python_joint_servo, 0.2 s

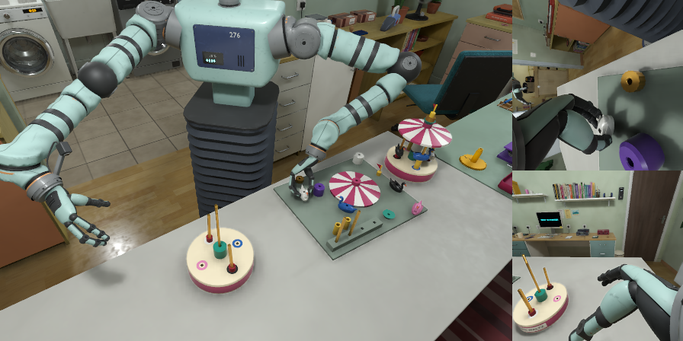R joints 75 23 -32 15 129 -84 0, 645 -120 200, -35 62 -70, 88 47 -2, 81, tips 13 -10 103, 18 89 104, 3 90 105. L joints 7 85 -55 133 13 -34 13, 300 302 39, 50 29 -82, -28 94 17, 20, tips 13 -24 104, 20 -57 105, 5 -55 105. Torso joints 322. Base. Camera 1002 263 711, -75 -12 -65, -18 98 2
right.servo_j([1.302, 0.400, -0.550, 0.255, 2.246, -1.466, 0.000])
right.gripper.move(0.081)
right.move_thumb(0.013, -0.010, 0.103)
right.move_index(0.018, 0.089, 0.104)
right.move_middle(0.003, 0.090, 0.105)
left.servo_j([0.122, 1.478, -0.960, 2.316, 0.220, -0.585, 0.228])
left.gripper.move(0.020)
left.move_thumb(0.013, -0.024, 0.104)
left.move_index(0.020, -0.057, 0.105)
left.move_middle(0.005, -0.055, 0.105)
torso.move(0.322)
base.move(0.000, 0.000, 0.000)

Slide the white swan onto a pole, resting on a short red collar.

right.servo_j([1.312, 0.394, -0.548, 0.230, 2.248, -1.470, -0.012])
left.servo_j([0.279, 1.560, -1.005, 2.396, 0.406, -0.595, 0.143])
left.gripper.move(0.005)
left.move_thumb(0.014, -0.030, 0.103)
left.move_index(0.019, -0.053, 0.104)
left.move_middle(0.005, -0.052, 0.104)
